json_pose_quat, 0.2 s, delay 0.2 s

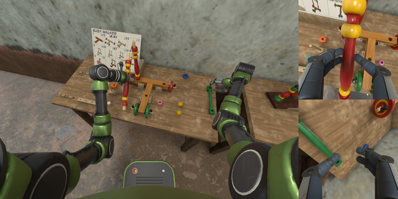R 659 -473 137, 40 45 -80, 46 66 60, 37, tips 0 -28 145, 12 26 147, -12 26 146. L 627 145 252, 57 -6 -82, -12 -99 -1, 22, tips 0 20 145, 12 -18 146, -12 -20 146. Base. Head 0 57. Camera 104 -1 841, 54 0 -84, 0 -100 0
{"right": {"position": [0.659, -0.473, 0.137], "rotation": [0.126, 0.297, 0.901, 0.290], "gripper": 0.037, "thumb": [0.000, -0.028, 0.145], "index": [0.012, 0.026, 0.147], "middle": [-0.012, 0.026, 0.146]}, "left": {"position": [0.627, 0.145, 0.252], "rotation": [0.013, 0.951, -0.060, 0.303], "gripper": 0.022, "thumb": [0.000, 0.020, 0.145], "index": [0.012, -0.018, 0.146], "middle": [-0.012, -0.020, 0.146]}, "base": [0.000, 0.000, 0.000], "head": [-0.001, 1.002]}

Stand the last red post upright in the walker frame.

{"right": {"position": [0.643, -0.486, 0.103], "rotation": [0.077, 0.213, 0.960, 0.166]}, "left": {"position": [0.633, 0.068, 0.291], "rotation": [0.056, 0.899, -0.044, 0.431], "gripper": 0.007, "thumb": [0.000, -0.007, 0.133], "index": [0.012, 0.008, 0.134], "middle": [-0.012, 0.006, 0.135]}}
